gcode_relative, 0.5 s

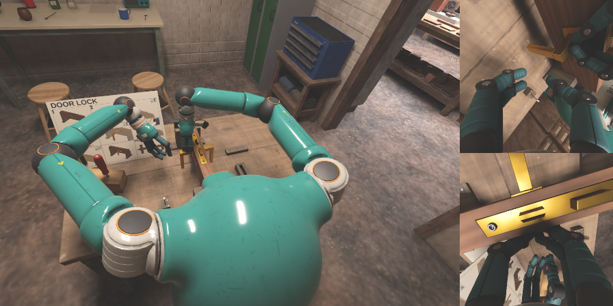R 444 36 168, -10 3 -99, -97 22 10, 0, tips 0 -10 146, 12 9 147, -12 5 145. L 449 127 147, -41 -45 -79, -54 -58 61, 30, tips 0 24 145, 12 -23 147, -12 -23 147. Base. Camera -170 162 856, 58 -31 -75, -35 -93 11

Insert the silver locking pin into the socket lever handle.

T1 G91 G1 X0.1 Y0.5 Z0.0 A0.0 B0.0 C0.0 S13.0
T1 M100 (thumb) 0.0 -8.8 0.0
T1 M100 (index) 0.0 8.8 -0.1
T1 M100 (middle) 0.0 7.6 1.0
T2 G91 G1 X0.0 Y0.0 Z0.0 A0.0 B0.0 C0.0 S30.3
